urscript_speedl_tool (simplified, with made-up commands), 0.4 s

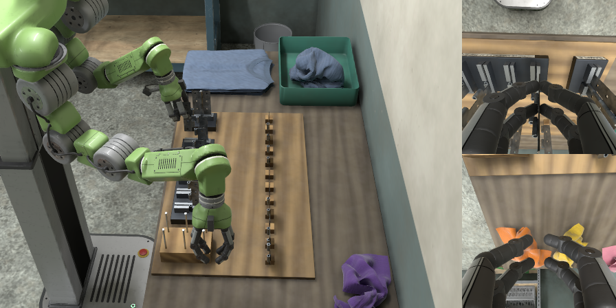R -63 1151 890, -1 97 -26, 100 0 -4, 13, tips 18 -15 146, 18 14 147, -18 15 147, -18 -14 147. L -178 1212 1508, 26 96 0, 4 -1 100, 0, tips 19 6 146, 18 -7 146, -18 -7 146, -18 8 146. Base. Camera 1369, -1 68 74, 100 2 0

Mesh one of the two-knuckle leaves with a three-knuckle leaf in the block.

right: speedl(in_tool([0.000, 0.001, 0.000, 0.00, 0.00, 0.00]), a=5)
right: rq_move(228)
right: set_thumb([0.000, 0.000, 0.000])
right: set_index([0.000, 0.000, 0.000])
right: set_middle([0.000, 0.000, 0.000])
right: set_ring([0.000, 0.000, 0.000])
left: speedl(in_tool([0.008, -0.006, 0.041, 0.00, 0.00, 0.00]), a=5)
left: rq_move(254)
left: set_thumb([0.000, 0.000, 0.000])
left: set_index([0.000, 0.000, 0.000])
left: set_middle([0.000, 0.000, 0.000])
left: set_ring([0.000, 0.000, 0.000])
set_base([0.000, 0.000, 0.000])
